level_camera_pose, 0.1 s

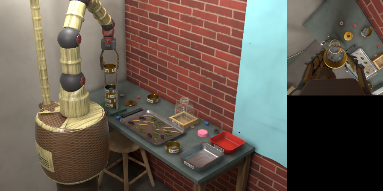R -218 974 2367, 1 100 0, 100 -1 2, 79. Base. Camera 2046, 0 45 89, 100 0 0
R445744842501600500600499502079 B500500500

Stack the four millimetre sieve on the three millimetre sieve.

R446757842501600500600499502068
